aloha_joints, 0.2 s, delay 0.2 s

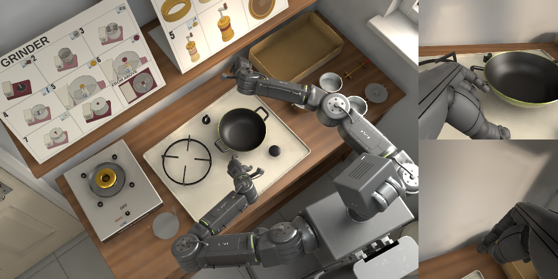R joints 94 -8 -95 41 48 -72 104, 731 39 272, 36 18 -92, 74 -65 17, 0, tips 8 45 99, 16 34 102, 5 37 56, -8 34 50, -17 34 45. L joints 45 65 -81 137 3 -59 130, 433 139 103, 27 -58 -77, -91 -41 -1, 39, tips 13 -4 105, 13 -74 106, 5 -37 62, -8 -34 56, -18 -33 50. Torso joints 785. Base. Camera 3 487 1629, 35 -16 -92, -44 -90 -1
[0.789, 1.129, -1.415, 2.387, 0.048, -1.038, 2.260, 0.48, 0.013, -0.004, 0.105, 0.013, -0.074, 0.106, 0.005, -0.037, 0.062, -0.008, -0.034, 0.056, -0.018, -0.033, 0.050, 1.642, -0.139, -1.659, 0.708, 0.839, -1.253, 1.810, 0.00, 0.008, 0.045, 0.099, 0.016, 0.034, 0.102, 0.005, 0.037, 0.056, -0.008, 0.034, 0.050, -0.017, 0.034, 0.045, 0.785, 0.000, 0.000, 0.000]

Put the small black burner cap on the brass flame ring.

[0.678, 0.818, -1.460, 2.282, -0.198, -1.123, 2.336, 0.47, 0.013, -0.004, 0.105, 0.013, -0.075, 0.106, 0.005, -0.036, 0.062, -0.009, -0.034, 0.056, -0.018, -0.033, 0.050, 1.642, -0.140, -1.659, 0.707, 0.839, -1.253, 1.810, 0.00, 0.015, 0.049, 0.098, 0.016, 0.035, 0.102, 0.005, 0.037, 0.057, -0.008, 0.034, 0.050, -0.018, 0.034, 0.046, 0.785, 0.000, 0.000, 0.000]
